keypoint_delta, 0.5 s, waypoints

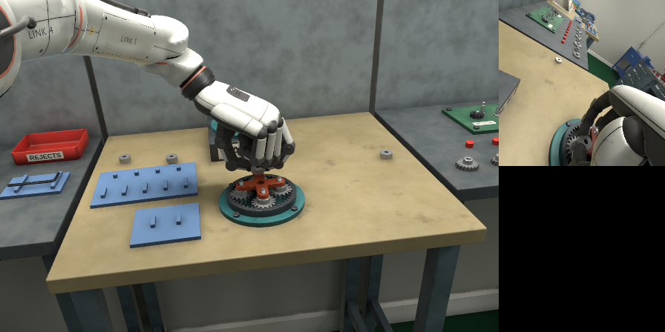R -4 398 716, 6 100 -2, 98 -7 -18, 4, tips 26 48 153, 29 84 156, 9 64 89, -14 61 79, -31 59 72. Base. Camera 1289, -3 47 88, 100 6 0

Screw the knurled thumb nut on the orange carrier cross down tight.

R502501501503499500494500501t506524489i502475487m500500500r500500500l501500501
